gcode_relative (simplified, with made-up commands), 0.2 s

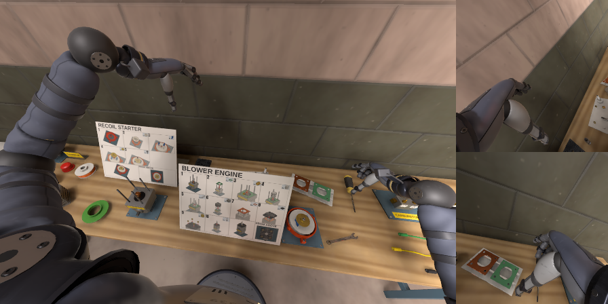R 591 -368 1049, 23 27 -94, 97 -18 18, 81, tips 15 -12 123, 18 106 124, 4 62 110, -12 64 115, -26 79 109. L 529 270 1338, 34 -16 -93, -84 39 -37, 96, tips 15 12 123, 21 -106 124, 4 -106 125, -13 -107 122, -28 -104 102. Base. Camera 127 22 1557, 66 19 -72, 27 -96 0

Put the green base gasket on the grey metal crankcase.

T1 G91 G1 X0.0 Y0.0 Z0.0 A0.0 B0.0 C0.0 S71.1
T1 M100 (middle) -0.2 -2.2 -8.3
T1 M100 (ring) 0.2 0.6 -20.3
T1 M100 (little) 0.2 -10.4 -35.6
